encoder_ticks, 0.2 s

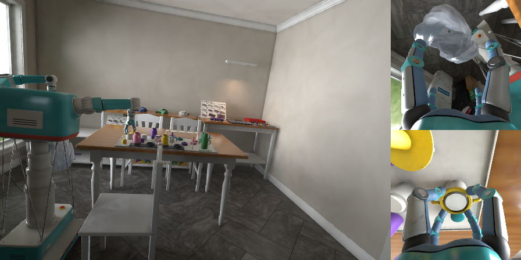R joints 70 82 -77 89 97 -75 -25, 475 -478 63, -1 0 -100, 70 72 0, 53, tips 0 -33 122, 33 0 122, 0 33 123, -33 0 123. L joints 98 52 -65 110 -72 98 -9, 398 135 247, 0 0 -100, 0 -100 0, 126, tips 0 73 123, 73 0 123, 0 -73 123, -73 0 123. Torso joints 357. Base. Camera -1403 -840 509, 98 -12 -19, -10 -99 12
2845,2983,1169,3056,3151,1196,1764,53,0,-33,122,33,0,122,0,33,123,-33,0,123,3166,2642,1314,3301,1223,3162,1948,126,0,73,123,73,0,123,0,-73,123,-73,0,123,357,0,0,2048

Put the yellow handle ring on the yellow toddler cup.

2855,2994,1177,3062,3158,1177,1765,38,0,-12,114,3,0,109,0,1,109,-2,0,109,3166,2642,1314,3302,1224,3162,1948,126,0,73,123,73,0,123,0,-73,123,-73,0,123,357,0,0,2048
